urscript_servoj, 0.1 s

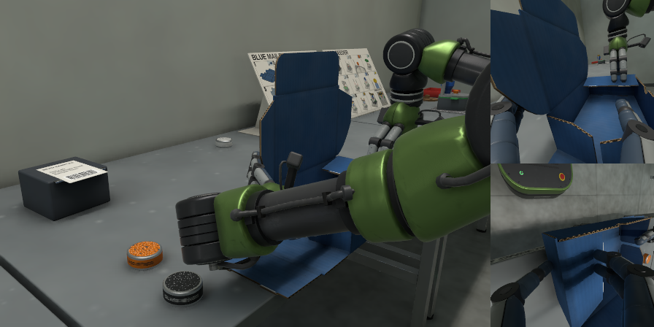R joints 0 7 97 -10 -105 -89, 507 -167 64, 3 50 -86, 5 86 50, 59, tips 0 -37 146, 12 39 147, -12 39 147. L joints 6 21 45 75 -105 -41, 576 36 94, 41 -91 5, -87 -41 -26, 126, tips 0 75 145, 12 -74 146, -12 -74 146. Torso joints 628. Base. Camera 238 573 317, 61 -73 -30, -77 -64 1
servoj([-0.0068, 0.1252, 1.7003, -0.1772, -1.8333, -1.5563]) # right
rq_move(135) # right
set_thumb([0.000, -0.037, 0.146]) # right
set_index([0.012, 0.039, 0.147]) # right
set_middle([-0.012, 0.039, 0.147]) # right
servoj([0.1017, 0.3690, 0.7848, 1.3010, -1.8323, -0.7138]) # left
rq_move(0) # left
set_thumb([0.000, 0.075, 0.145]) # left
set_index([0.012, -0.074, 0.146]) # left
set_middle([-0.012, -0.074, 0.146]) # left
set_torso([0.628])
set_base([0.000, 0.000, 0.0000])

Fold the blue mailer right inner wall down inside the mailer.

servoj([-0.0623, 0.1336, 1.6634, -0.2862, -1.8234, -1.5238]) # right
rq_move(151) # right
set_thumb([0.000, -0.034, 0.145]) # right
set_index([0.012, 0.035, 0.146]) # right
set_middle([-0.012, 0.035, 0.146]) # right
servoj([0.1023, 0.3793, 0.7400, 1.2880, -1.8121, -0.7970]) # left
set_thumb([0.000, 0.078, 0.144]) # left
set_index([0.012, -0.074, 0.147]) # left
set_middle([-0.012, -0.073, 0.147]) # left
set_torso([0.627])
set_base([0.000, 0.000, -0.0003])
